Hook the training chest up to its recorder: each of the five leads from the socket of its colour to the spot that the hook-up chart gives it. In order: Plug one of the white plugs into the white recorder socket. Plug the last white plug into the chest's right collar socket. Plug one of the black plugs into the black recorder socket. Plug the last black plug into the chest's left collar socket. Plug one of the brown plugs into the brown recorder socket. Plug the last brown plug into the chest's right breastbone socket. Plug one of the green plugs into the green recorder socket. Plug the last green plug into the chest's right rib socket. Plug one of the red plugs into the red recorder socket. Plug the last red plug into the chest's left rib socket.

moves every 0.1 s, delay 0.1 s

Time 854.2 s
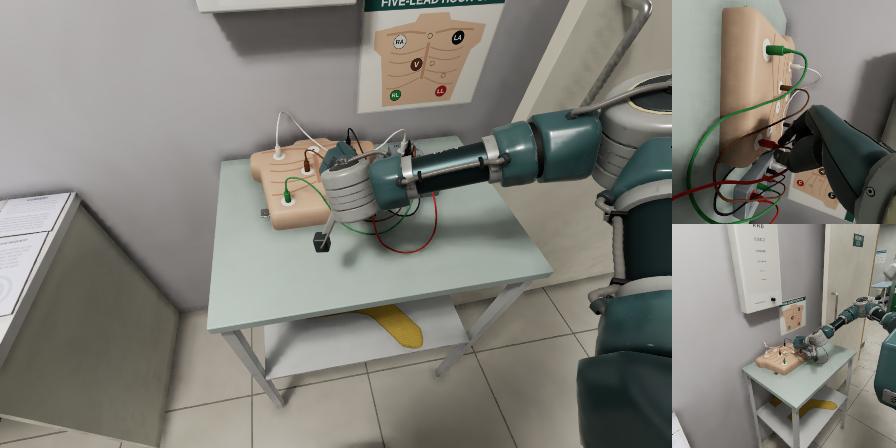C550 R511607369555562556428500569000t515537625i516557626m507544574r490540566l479539560e577543312 E490550

Rt500502499i500497499
Rt501512496i502487495m500500499r500500499l500500499
Rt502523492i504478491m500500497r500500497l501500497
Rt503530488i505473487
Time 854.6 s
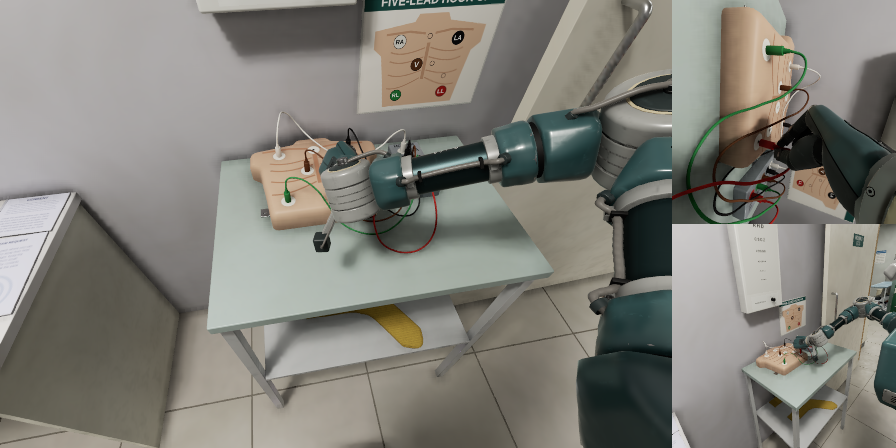C550 R511606369555562556428500569000t515537625i516553626m507544574r490540566l478539559e577543312 E490550

Rt504532486i506472486m500500497r500500497
Rm500500497r500500497l501500498
Rt505531486i506471485m500500497l500500498
Rm500500497r500500497l500500498
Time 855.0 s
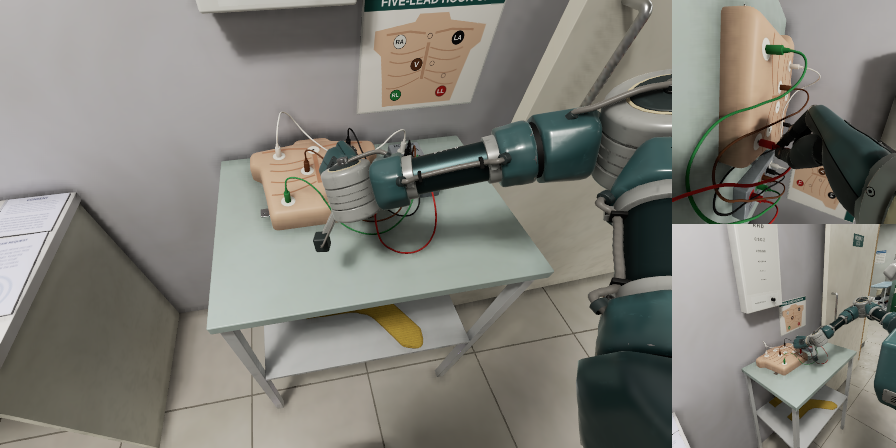C550 R511606369555562557428500569000t514540625i517551626m507544570r490540562l479539556e577543312 E490550

Rm500500497r500500497l500500498
Rm500500497l500501498
Rm500500497r500501497l500501498
hold
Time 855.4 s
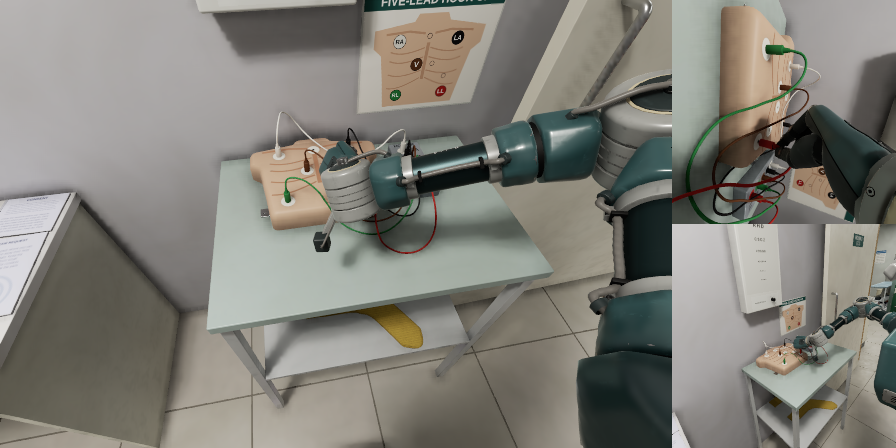C550 R511606369555562557428500569000t514540625i517551626m507544566r491540559l479540554e577543312 E490550

R499502499m500501498l500501498e500498500
R500504499m500501498r499501499
R500506498
R501508498
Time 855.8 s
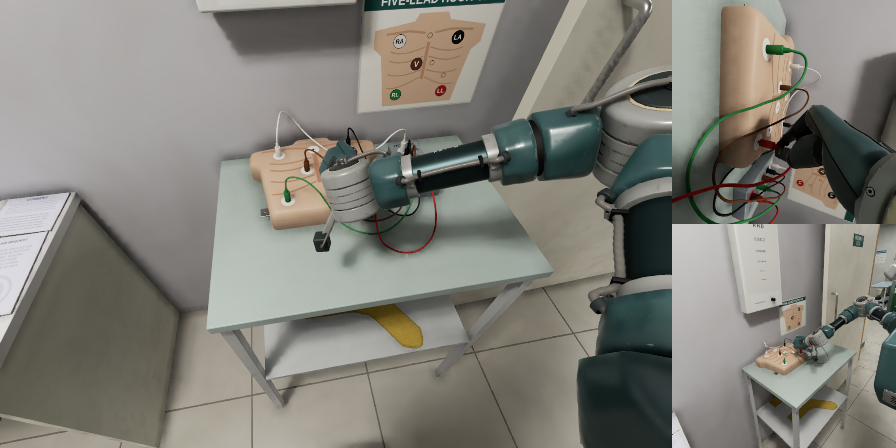C550 R511606369555562557428500569000t514540625i517551626m507545563r491541557l478541551e577542312 E490550

R501509498t505530486r500502499l500501500
R502511497
R502513497
R501515496
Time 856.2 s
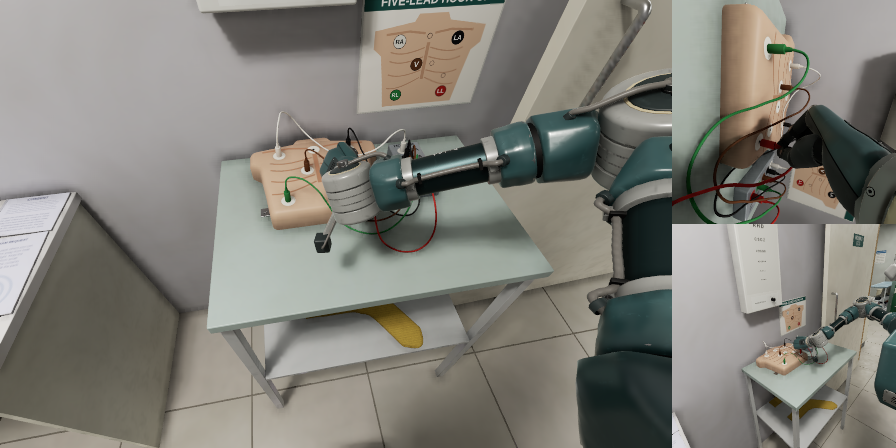C549 R511607370554561557428499570000t510544623i517551625m507545563r490543556l478542551e577543312 E490550

R500515495
R500517495
R501519495
R501520495
